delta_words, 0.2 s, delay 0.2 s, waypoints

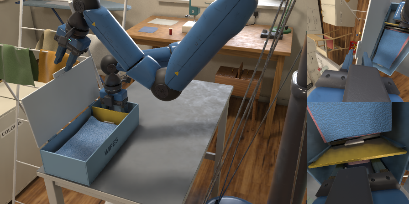R -156 647 1055, 0 100 0, -93 0 37, 67. L -293 376 952, -46 87 18, 80 50 -32, 30. Base. Camera 679, -1 48 88, 100 1 0

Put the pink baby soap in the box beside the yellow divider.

R down 2 cw 1 open 14 L up 1 B500501500
